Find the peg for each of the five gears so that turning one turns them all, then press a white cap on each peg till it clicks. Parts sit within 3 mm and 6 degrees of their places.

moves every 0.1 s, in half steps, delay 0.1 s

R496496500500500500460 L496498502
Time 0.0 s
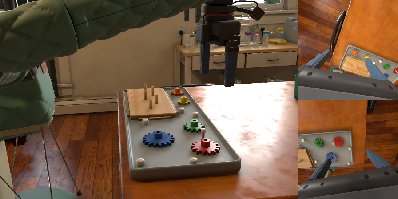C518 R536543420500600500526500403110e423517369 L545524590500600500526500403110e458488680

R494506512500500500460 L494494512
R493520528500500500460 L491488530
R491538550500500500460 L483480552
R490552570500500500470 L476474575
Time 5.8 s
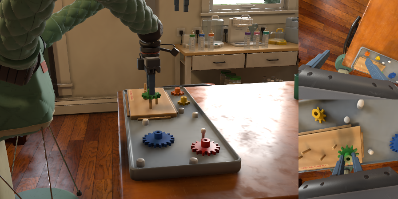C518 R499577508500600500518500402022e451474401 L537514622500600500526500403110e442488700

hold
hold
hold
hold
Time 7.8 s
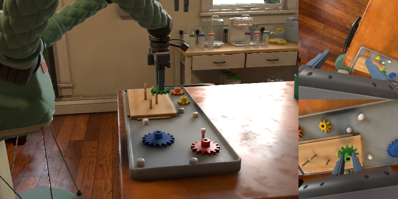C518 R507574509500600500518500402022e453472404 L537514622500600500526500403110e442488700

R460512495
R460514493
R468508495
R480504499
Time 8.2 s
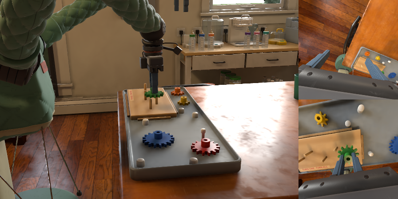C518 R501576508500600500518500402022e451473402 L537513622500600500526500403110e442488700

R488502500
hold
hold
hold
R494500498
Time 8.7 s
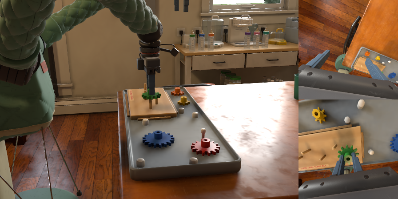C518 R499577508500600500518500402022e451473401 L537514622500600500526500403110e442488700

R492504496
R494510496
R496514500
R498522502e526512511
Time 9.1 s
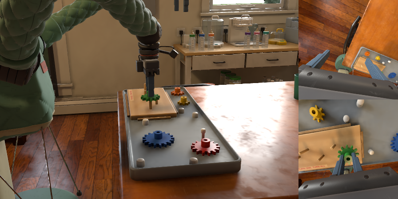C518 R498579507500600500518500402022e451474401 L537513622500600500526500403110e442488700

R498530502
R498528500
R496524500
R496518502
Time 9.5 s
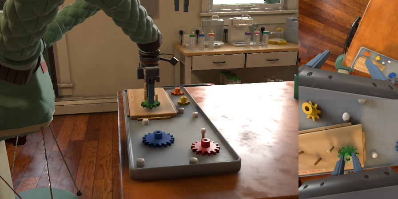C518 R498586507500600500518500402022e454476402 L537514622500600500526500403110e442488700

R498512502
R498506500
hold
hold
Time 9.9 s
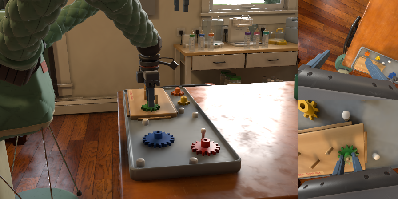C518 R498588507500600500518500402022e456477402 L537513622500600500526500403110e442488700

R498498500500500500517
hold
hold
hold
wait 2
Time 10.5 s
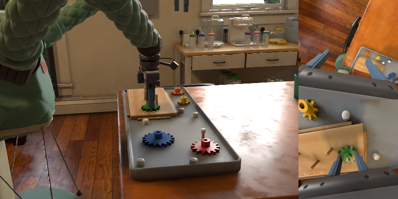C518 R498589507500600500518500402039e456477402 L537513622500600500526500403110e442488700

R498474502
R498454504
R504444518
R517448536
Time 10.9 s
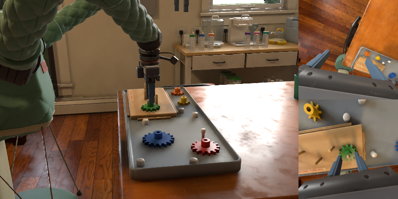C518 R498583508500600500518500402039e453476402 L537513622500600500526500403110e442488700

R532462561
R544478583
R548494593e581474602
R548502595e592510588
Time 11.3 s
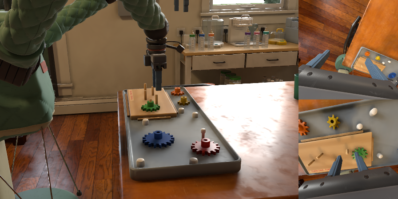C518 R506576522500600500518500402039e460467414 L537514622500600500526500403110e442488700

R546510593e596540570
R546514589e592546572
R548518593e586536586
R546518591e582544582
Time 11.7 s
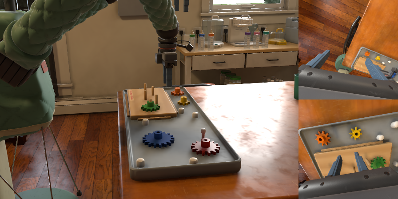C518 R517579541499600500518500402039e478471430 L537513622500600500526500403110e442488700

R544520589e574544580
R542524581e562532584
R532520565e546520575
R519516542e531518551
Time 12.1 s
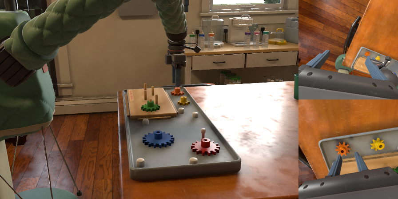C518 R526584559499600500518500402039e492477447 L537514622500600500526500403110e442488700

R511506520e521516529
R502500504
hold
hold
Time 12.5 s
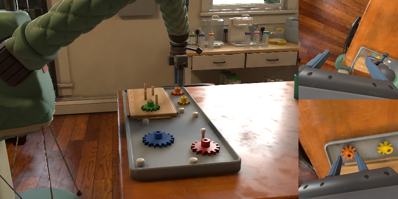C518 R528586563500600500518500402039e495478453 L537513622500600500526500403110e442488700

hold
hold
R494508498
R490518496
R492524496
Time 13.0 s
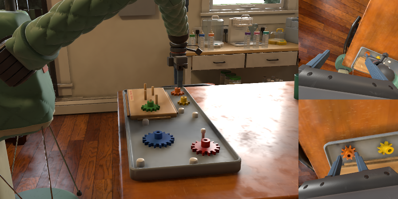C518 R528588563500600500518500402039e495478453 L537513622500600500526500403110e442488700

R496522498
R496518500
R496512500
R498504500
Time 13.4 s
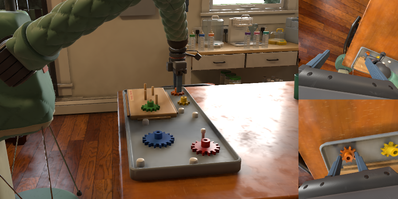C518 R527592563500600500518500402039e496479454 L537514622500600500526500403110e442488700

hold
R498498500500500500461
hold
hold
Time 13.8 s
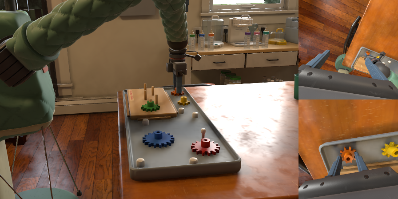C518 R527593563500600500518500402038e496480454 L537513622500600500526500403110e442488700

hold
hold
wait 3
R494476492
R487454478500502500500
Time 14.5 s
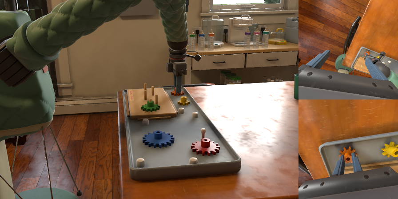C518 R527593563500600500518500402021e497480454 L537514622500600500526500403110e442488700

R473442455500504500500
R460442431500506500500e460490427
R452450415500508500500e454498413
R450460407498508500500e450504409
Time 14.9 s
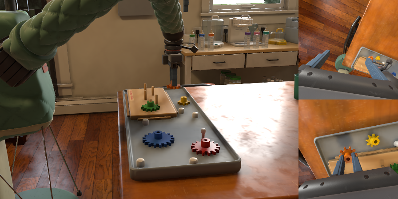C518 R521581552500600501514501401021e489476442 L537513622500600500526500403110e442488700

R448470405498508500500e448512407
R446478405498510500500
R448486409500510500500
R454492421498508500500
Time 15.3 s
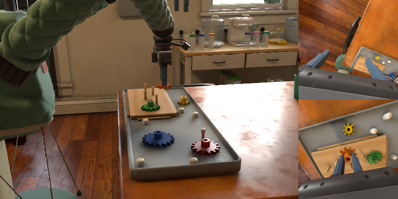C518 R510576532501600500508500400021e475477421 L537513622500600500526500403110e442488700

R466500441
R477506463498502502500
R488506482
R496500496500502500500
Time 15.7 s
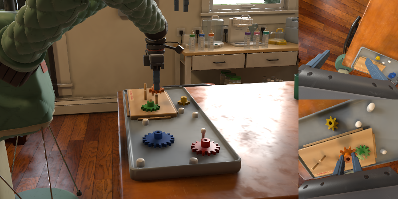C518 R504577520500600500505500400021e466481407 L537513622500600500526500403110e442488700

hold
hold
R496500500
R496506500e514510506
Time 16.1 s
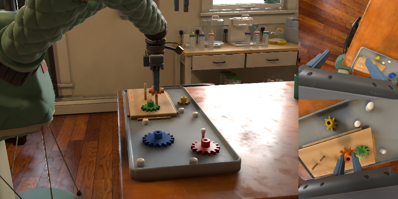C518 R504577520500600500504500400021e465482406 L537513622500600500526500403110e442488700

R498512500e516512508
R498516500e516510510
R498522502e518508512
R498530502e522510513
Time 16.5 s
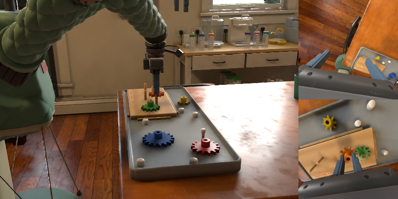C518 R504581520500600500504500400021e466484406 L537514622500600500526500403110e442488700

R496530500
R496526500
R498520500
R498512500
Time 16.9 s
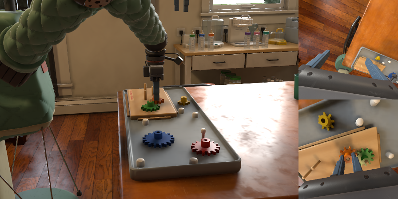C518 R504587520500600500504500400021e469485407 L537513622500600500526500403110e442488700

R498504502
hold
hold
R498498500500500500518
hold
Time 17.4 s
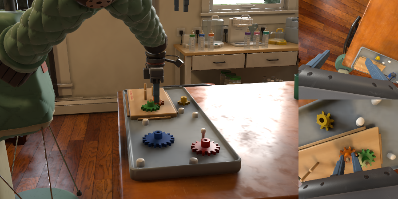C518 R504589520500600500504500400021e469486408 L537513622500600500526500403110e442488700

hold
hold
hold
hold
R496472502
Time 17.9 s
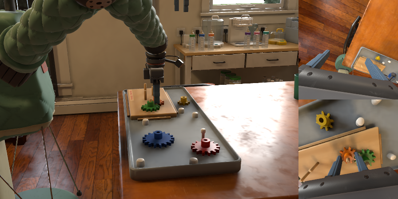C518 R504589520500600500504500400039e469486408 L537513622500600500526500403110e442488700

R498448498
R497432480e473498477
R497432456e459516453
R498448424e442538431
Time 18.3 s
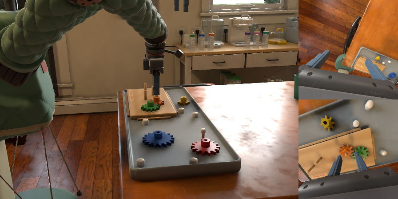C518 R503578517500600500504500400039e465484405 L537513622500600500526500403110e442488700

R497472402e434566418
R497492390e432590412
R497504388e434604420
R499514388e432620424
